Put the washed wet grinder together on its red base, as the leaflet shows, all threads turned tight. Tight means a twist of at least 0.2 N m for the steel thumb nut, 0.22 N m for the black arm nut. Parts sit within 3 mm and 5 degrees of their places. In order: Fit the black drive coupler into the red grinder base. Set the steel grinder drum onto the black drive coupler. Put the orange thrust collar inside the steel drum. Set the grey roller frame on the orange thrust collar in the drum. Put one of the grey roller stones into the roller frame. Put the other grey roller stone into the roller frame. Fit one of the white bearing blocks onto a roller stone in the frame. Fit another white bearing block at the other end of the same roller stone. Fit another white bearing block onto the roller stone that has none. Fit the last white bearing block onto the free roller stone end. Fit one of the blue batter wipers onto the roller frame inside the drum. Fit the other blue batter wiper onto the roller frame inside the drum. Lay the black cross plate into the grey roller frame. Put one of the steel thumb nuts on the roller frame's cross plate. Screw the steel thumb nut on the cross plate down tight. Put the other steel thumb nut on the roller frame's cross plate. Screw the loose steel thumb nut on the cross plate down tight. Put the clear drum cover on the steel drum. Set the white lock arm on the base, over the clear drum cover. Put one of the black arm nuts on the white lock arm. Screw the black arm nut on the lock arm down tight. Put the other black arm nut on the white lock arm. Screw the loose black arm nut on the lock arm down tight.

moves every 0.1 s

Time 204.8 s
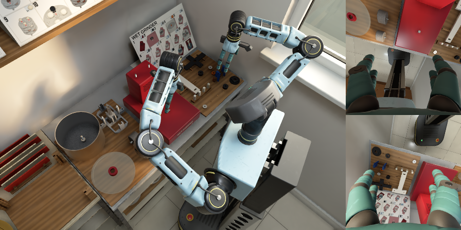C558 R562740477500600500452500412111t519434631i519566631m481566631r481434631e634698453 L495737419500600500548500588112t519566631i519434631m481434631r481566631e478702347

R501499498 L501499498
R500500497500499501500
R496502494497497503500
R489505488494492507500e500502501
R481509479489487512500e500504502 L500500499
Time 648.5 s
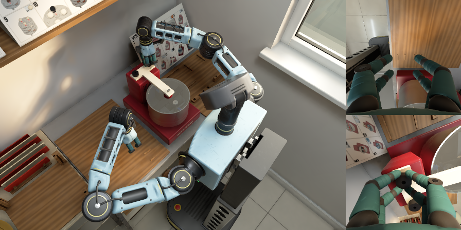C558 R466758488501600498535497407007t519488630i519511629m481510629r481491629e540715474 L451761375500600500428500569043t519530631i519471631m481471631r481529631e440717301

R503499502501574500500i502489495m502495498r502505498e503497501
R504499501501574500500i502488495m502494498r502505498
R504499501501574500500t499509497i502487494m502494498r502506498
R504499500501574500500i502487494m502493498r502506498e501497501
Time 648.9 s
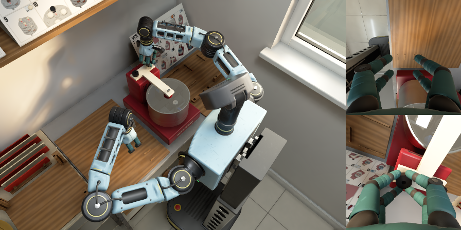C558 R466758488500600499451499413007t519488630i519511630m481510629r481491629e542714475 L451761375500600500428500569043t519530631i519471631m481471631r481529631e440717301

R503499500501574499500t499508497i502487494m502493498r502506498e500495498
R503499500500573499500t499507497i502488494m502494498r502505498
R503499500500573499500t499506498i502489495m502495498r502503498
R503499500500574499500i502490496m502497499r502502499
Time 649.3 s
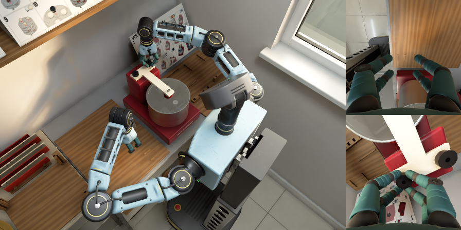C558 R466758488500600500402500481007t519488630i519512630m481510630r481491629e542713475 L451761375500600500428500569043t519530631i519471631m481471631r481529631e440717301

R503499500500574500500t499505498i502491496m502497499r502501499e498497499
R502499500500574500500i502492496m502498499r502501499
R502499500500574500500i502492496m502498499r502501499
R502499501500574500500i502492497m502498500r502502499e498495497
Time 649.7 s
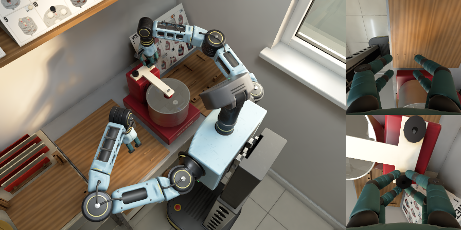C558 R467758487500600500423500563008t518487630i519511629m481510629r481490629e542712475 L451761375500600500428500569043t519530631i519471631m481471631r481529631e440717301

R502499501500573500500i502491496m502497499r502503498
R502499501500573500500t499507497i502491496m502496499r502504498
R503499501500574500500i502491496m502496499r502505498
R503499501500574500500t500508497i502491496m502496499r502505498e499498499
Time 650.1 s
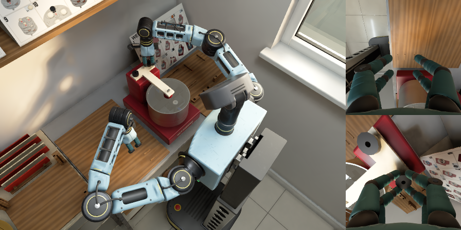C558 R466758487500600500498501600007t518487630i519511629m481510629r481490629e542711474 L451761375500600500428500569043t519530631i519471631m481471631r481529631e440717301

R503499501500574500500i502490496m502496499r502506498
R503499501500574500500i502490496m502496499r502506498
R503499501500574500500i502491496m502496499r502506498e499495498
R503499501501574500500t499508497i502491496m502497499r502506498
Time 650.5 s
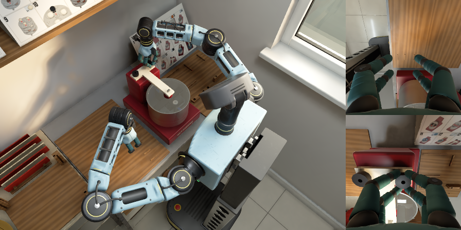C558 R466758487500600499575500566007t519487630i519510629m481509630r481490630e542710474 L451761375500600500428500569043t519530631i519471631m481471631r481529631e440717301

R503499501501565500500t499504499i501496498m501499500r501503499
R503499501501549500500t500501500i500501500m500501500r500500499
R503499502500517500500t500498500i500502500m500502500r500498500
R503499502500478500500t500496500i500504500m500504500r500496500e498500498
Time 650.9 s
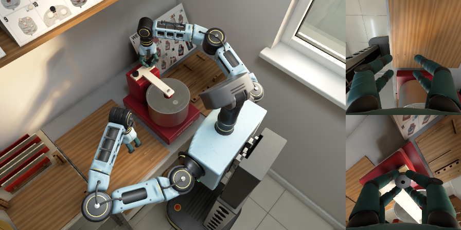C558 R467758487500600499597500524011t519484631i519512630m481510629r481488630e542709474 L451761375500600500428500569043t519530631i519471631m481471631r481529631e440716301

R502500502500447500500t500493500i500509501m500511501r500490501
R502500502500430501500t500492500i500511501m500514501r500488501
R502500501500425501500t500495500m500512501r500489501
R502499500500424501500i500504500m500505500r500495500e499504501
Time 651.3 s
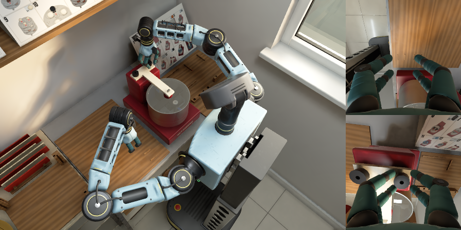C558 R467758488500600499552501585029t519477631i519522631m481523631r481477631e542710474 L451761376500600500428500569043t519530631i519471631m481471631r481529631e440717301

R502499499501424500500t500501500i500501500m500501500r500499500
R501499498501424500500r500501500
R501500499500424500500e497504499
R501500500500424500500r500501500
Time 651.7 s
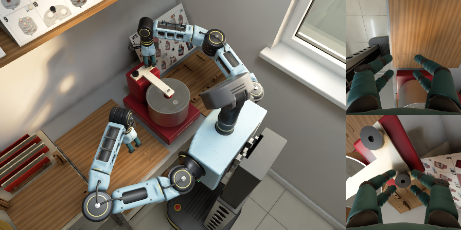C558 R467758488500600500465500594028t519478631i519523630m481523631r481477631e542712475 L451761376500600500428500569043t519530631i519471631m481471631r481529631e440717301

R501500500500425500500
R502499499500425500500e498502499
R502499499500425500500
R502499499500424500500
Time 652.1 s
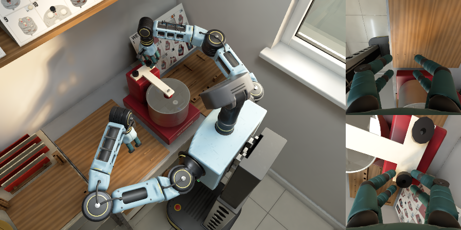C558 R467758488500600500405500532028t519478631i519523630m481523631r481477631e542712475 L451761376500600500428500569043t519530631i519471631m481471631r481529631e440717301

R501500500500424500500e497503499
R501500500500424500500
R501499500500425500500
R501499499500425500500e498501498
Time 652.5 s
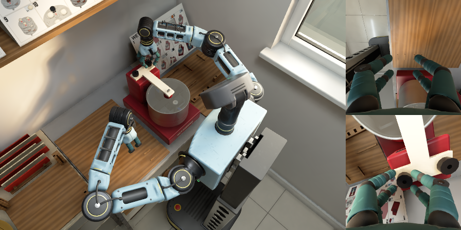C558 R467758488500600500410500456028t519478631i519523630m481523631r481477631e542713475 L451761376500600500428500569043t519530631i519471631m481471631r481529631e440716301

R502500499500425500500
R502500499500424500500
R502499499500424500500t500505500i500496500m500496500r500505500
R501499500500424500500e498501498
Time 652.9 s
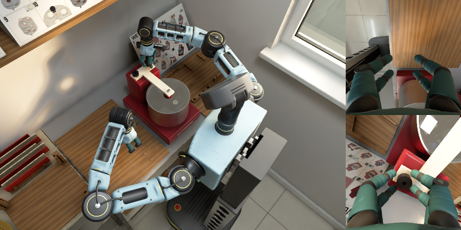C558 R467758488500600499490499401024t519480631i519521630m481521631r481479631e542714475 L451761376500600500428500569043t519530631i519471631m481471631r481529631e440717301

R501500500500425500500t500505500i500491500m500491500
R501500500500425501500t500505500i500496500m500496500r500505500
R502500499500425501500i500496500m500502500
R502499500501424501500i500497500r500504500e499501500
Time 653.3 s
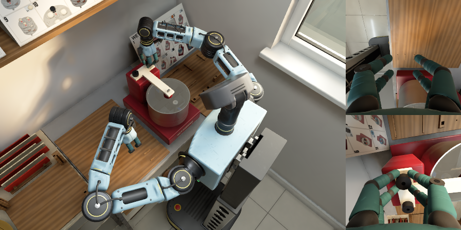C558 R467758488500600499571499429013t519486631i519515630m481518631r481484631e542715475 L451761376500600500428500569043t519530631i519471631m481471631r481529631e440717301

R502499500501451500500t500502499i500496499m500495499r500504499
R502499499500498500500t500506497i500490496m500486496r500511495
R502499498500542500500t500510495i500485493m500480493r500519492
R502499499500566500500t500509496i500486493m500481492r500519491
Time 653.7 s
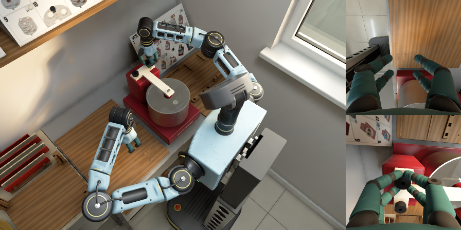C558 R467758488500600500578500438001t519491628i519508628m481514630r481485630e542715475 L451761375500600500428500569043t519530631i519471631m481471631r481529631e440717301

R502499500500574500500t499507497i500488495m500482492r500518492e498498499
R502499501500576500500
R502499501500577500500
R502499501500577500500i500490495m500484493r500516493e498497498
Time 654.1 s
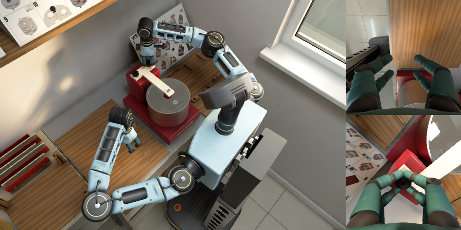C558 R467758487500600500491500400000t519493628i519507628m481513630r481488630e542715475 L451761375500600500428500569043t519530631i519471631m481471631r481529631e440716301

R502499501500576500500t500505499m500484494r500515494
R502499501500576500500i500491496m500485494
R502499501500576500500r500514494e499497498
R503499501500576500500t499504499i500492497m500486495r500513495
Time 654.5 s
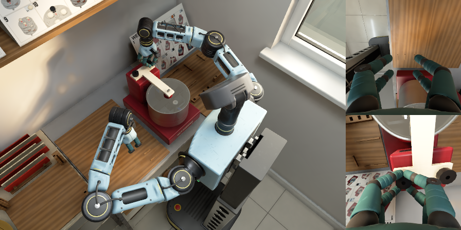C558 R466758487500600500416500445000t519493629i519508628m481513630r481488630e542714475 L451761375500600500428500569043t519530631i519471631m481471631r481529631e440717301

R503499502500576500500t499502499i500494498m500489496r500510496
R503499502500576500500t499500500i500496499m500491497r500508497e499498499
R503499502500576500500t499499501i500498500m500493498r500506498
R503499502500576500500t499498501i500499500m500494499r500504499e499495498
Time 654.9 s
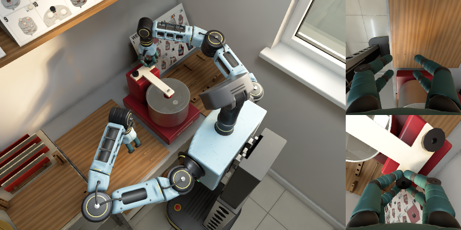C558 R466758487500600500405500530000t519492629i519508629m481514631r481487631e542713475 L451761375500600500428500569043t519530631i519471631m481471631r481529631e440717301

R503500502500576500500i500500501m500495499r500503499
R503500502500576500500t500498501i500501501m500496499
R504500502500577500500t500497501i500502501m500497499r500503499e499497499
R504500501500577500500r500503499e500497499
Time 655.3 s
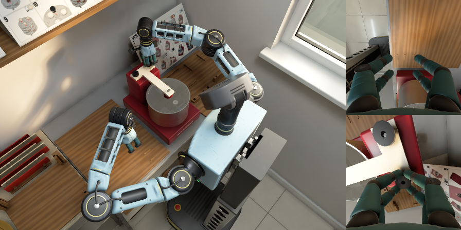C558 R466758487500600499464500593002t519490630i519508630m481514631r481486631e542712475 L451761375500600500428500569043t519530631i519471631m481471631r481529631e440717301

R504500501500576500500i500503501e499495498
R504500501500576500500m500498500r500502500
R504500501500576500500
R504500500500576500500r500502499
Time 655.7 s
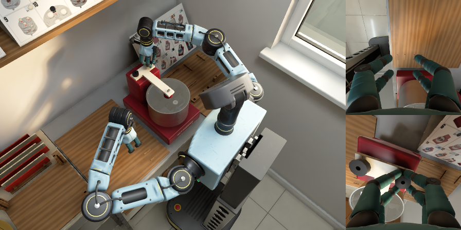C558 R466758488500600500551501586003t519489630i519509630m481513631r481485632e542710474 L451761376500600500428500569043t519530631i519471631m481471631r481529631e440717301

R504500500500576499500t499498500i500504501m500500499r500502499e498495497
R503500500500576499500t499495500i500508501m500504499r500498499
R503500500500563500500t499491501i500512502m500508500r500494500
R502500500500539500500t500491501i500511501m500509501r500493500
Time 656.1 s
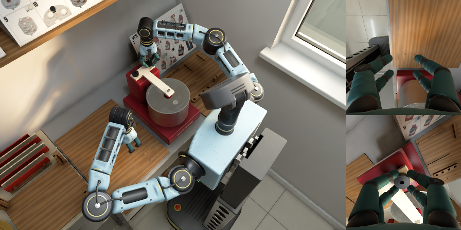C558 R467758488500600500598500522018t518482631i519517631m481518631r481482631e542709474 L451761375500600500428500569043t519530631i519471631m481471631r481529631e440717301

Rt500492500i500508500m500506500r500493499
Rt500496500i500504500r500496500
Rt500499500
Rm500501500r500500501
